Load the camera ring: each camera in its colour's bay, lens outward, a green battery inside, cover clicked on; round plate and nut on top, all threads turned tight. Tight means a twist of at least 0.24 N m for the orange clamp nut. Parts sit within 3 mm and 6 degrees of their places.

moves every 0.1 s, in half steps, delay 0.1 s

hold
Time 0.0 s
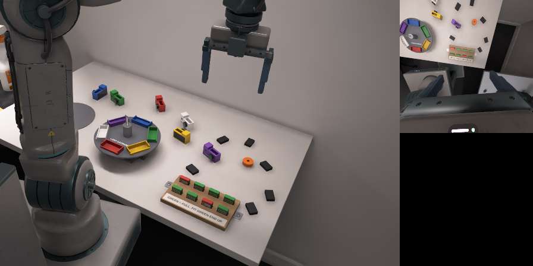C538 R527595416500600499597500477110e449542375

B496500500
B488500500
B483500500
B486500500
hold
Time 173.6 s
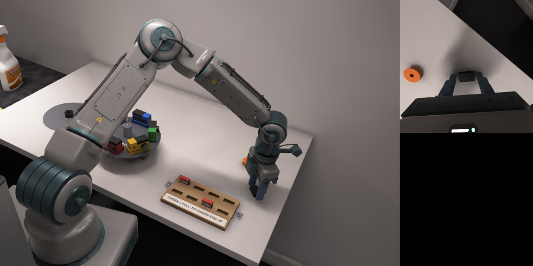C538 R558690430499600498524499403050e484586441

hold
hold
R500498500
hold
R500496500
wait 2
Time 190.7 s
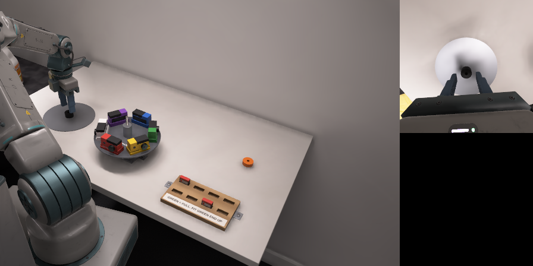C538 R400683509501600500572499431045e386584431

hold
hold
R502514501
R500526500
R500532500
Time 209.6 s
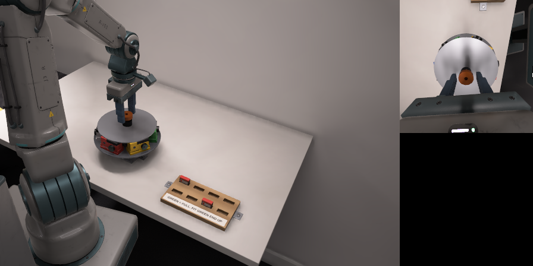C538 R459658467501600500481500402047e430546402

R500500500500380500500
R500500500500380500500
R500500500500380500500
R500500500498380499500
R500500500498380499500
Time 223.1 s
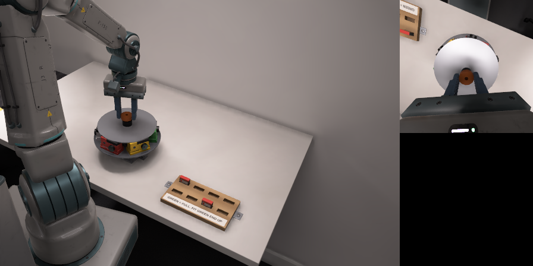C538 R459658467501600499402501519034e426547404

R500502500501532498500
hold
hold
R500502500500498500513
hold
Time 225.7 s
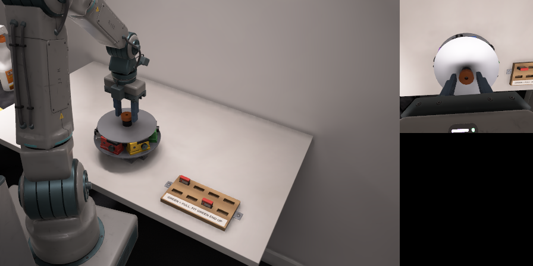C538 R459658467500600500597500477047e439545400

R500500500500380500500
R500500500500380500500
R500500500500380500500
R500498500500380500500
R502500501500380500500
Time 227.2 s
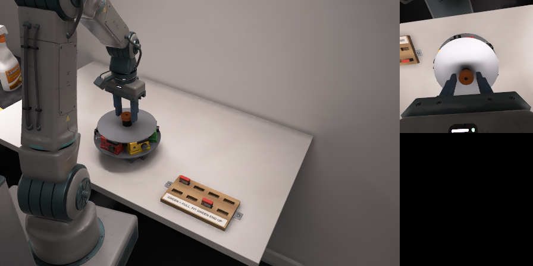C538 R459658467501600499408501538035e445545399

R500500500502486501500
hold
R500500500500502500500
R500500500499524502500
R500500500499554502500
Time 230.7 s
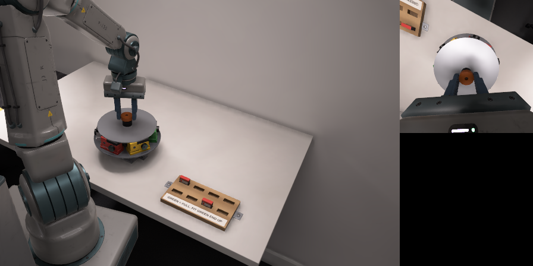C538 R459658467501600499402501519034e425548404

R500500500500546500500
hold
hold
hold
R500500500500500500512
hold
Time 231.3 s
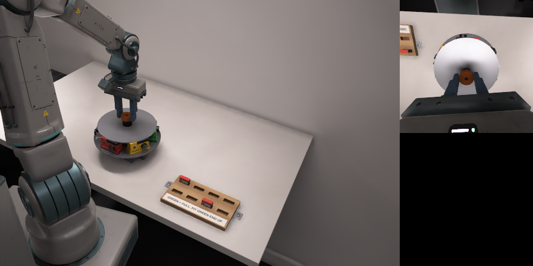C538 R459658467501600499406501533034e423548405

hold
hold
R500500500500488500500
R500500500500462500500
R500500500500432500500
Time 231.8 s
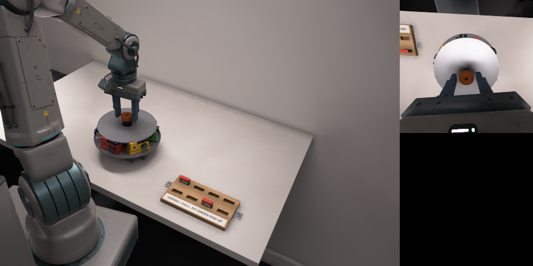C538 R459658467501600499403501523046e424548405

R500500500500406500500
R500500500500390500500
R501500498500384500500
R502498501499382502500
R500498500499382502500
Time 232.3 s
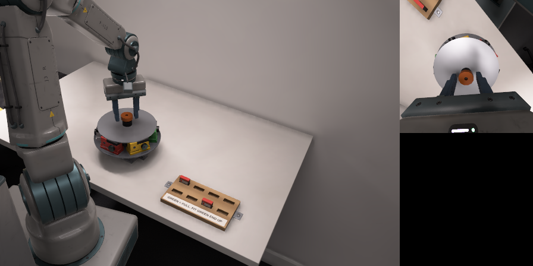C538 R459659467501600500417501445046e431546402

R500500500500382500500
R500500500500382500500
R500500500500382500500
R500500500500382500500
R501500498500382500500
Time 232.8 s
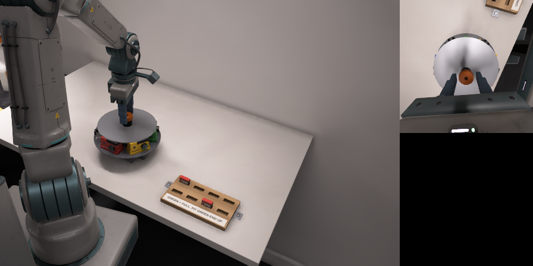C538 R459659467501600500515500401046e436545401

R500500500499382502500
R499500502499382502500
R500500500500382500500
R501500498500382500500
R500500500500384500500
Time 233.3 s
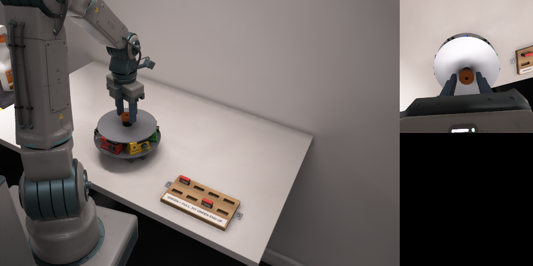C538 R459659467500600500588500453046e439545400

R500500500500384500500
R500500500500382500500
R500500500500382500500
R500500500500382500500
R500498500500382500500
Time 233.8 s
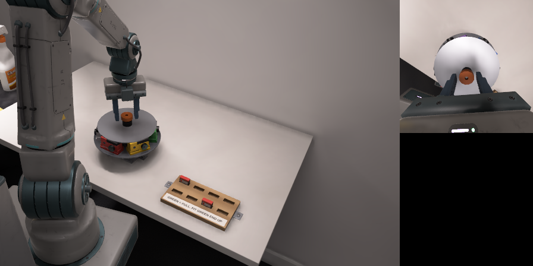C538 R459659467500600500586500550046e441545400

R500498500500382500500
R500500500500382500500
R500500500500382500500
R501500498500382500500
R500500500502382501500
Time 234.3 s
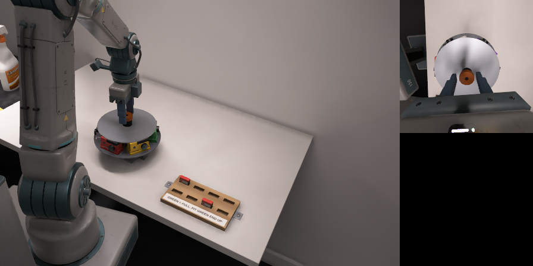C538 R459658467500600499501501600046e444545399

R500500500502394501500
R500500500500420500500e499500502
R500500500500448500479
R500500500500474500500
hold
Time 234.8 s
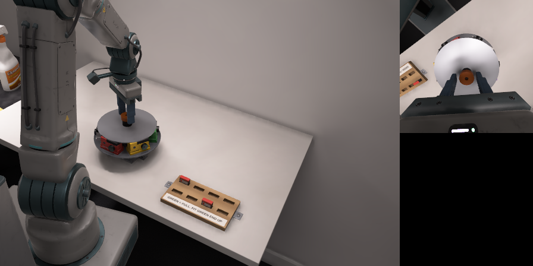C538 R459659467500600500435500576035e444545399

hold
R502500501500512500500
R502500501500540500500
R502502501500570500500
R502502501500598500500
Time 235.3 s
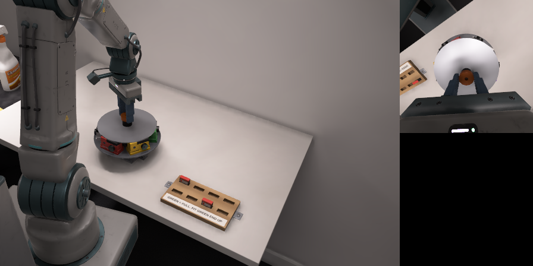C538 R459659467500600500448500585034e444545399

R502502501500614500500
R503502499500622500500
R501502498500624500500
R501502498500624500500
R501502498500624500500
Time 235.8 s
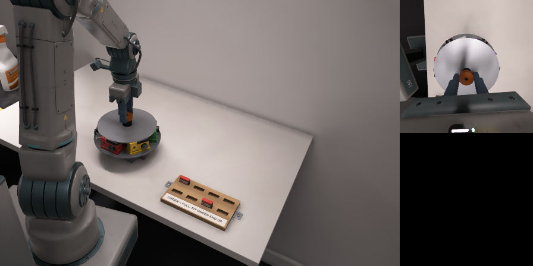C538 R459659467500600500542500591034e442545400

R501502498500624500500
R502502497500624500500
R502502497500622500500e483502504
R500502496500622500500
R500502496500624500500
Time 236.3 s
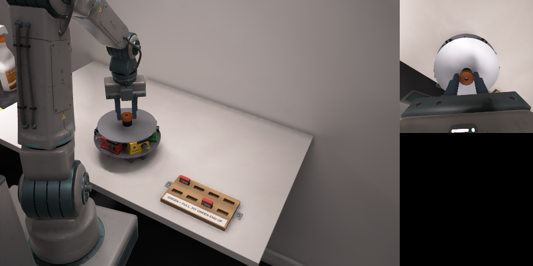C538 R459659467500600500600500508034e439545401

R500502496500624500500
R499502497499624502500
R499502497499616502500
R498502496499596502500
R499502497500570500500
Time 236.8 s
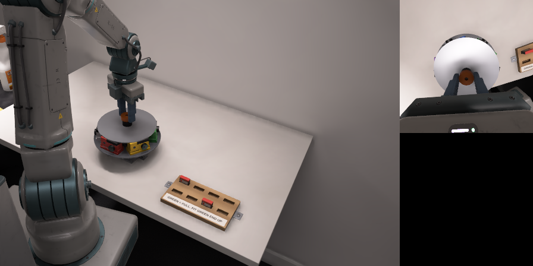C538 R459659467501600500560500420036e437545401

R500502500500538500500
hold
hold
R501500498500522500500
R501500498500542500500
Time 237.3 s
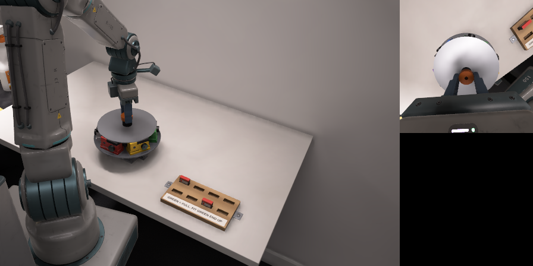C538 R459659467501600500541500409034e436545401

R503500499500554500500
R503500499500554500500
R504500500500538500500
R503500499500520500500
hold
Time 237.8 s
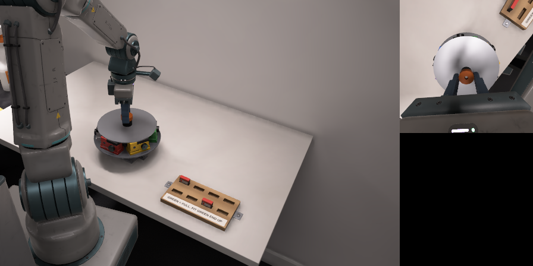C538 R459659467501600500509500400035e435546401

hold
R503500499500506500511
hold
hold
hold
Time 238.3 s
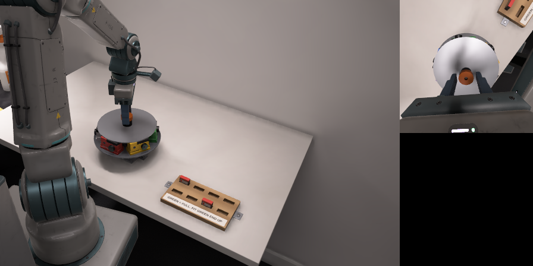C538 R459659467501600500506500400046e435546401

hold
hold
R500484500
R498464499500500500525
R496436491
R497418479
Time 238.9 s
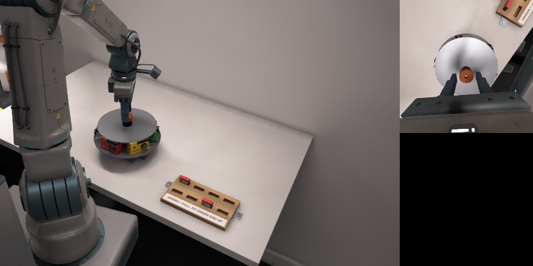C538 R459654467501600500505500400063e437544396

R494408468
R494410461
R494428461
R496450469
R497474482
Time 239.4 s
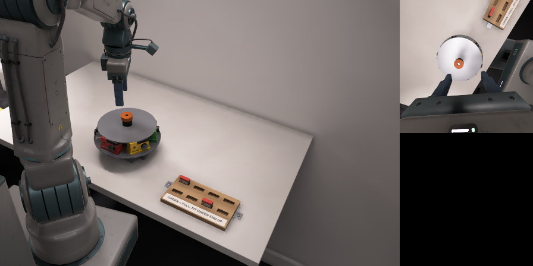C538 R457633458501600500505500400071e445541377

hold
hold
hold
hold
hold
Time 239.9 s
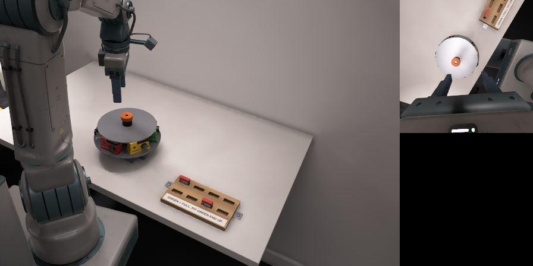C538 R457631457500600500505500400071e445541375

hold
hold
hold
hold
hold
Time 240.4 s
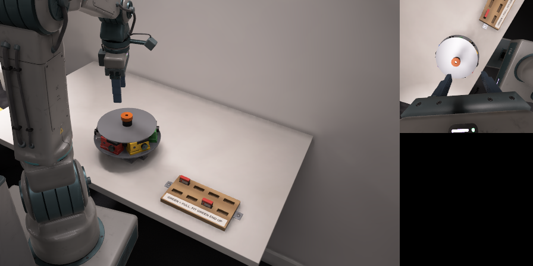C538 R457631457500600500505500400071e445541375

hold
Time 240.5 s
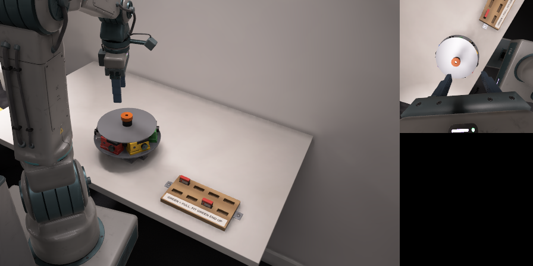C538 R457631457500600500505500400071e445541375

hold
hold
hold
hold
hold
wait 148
done
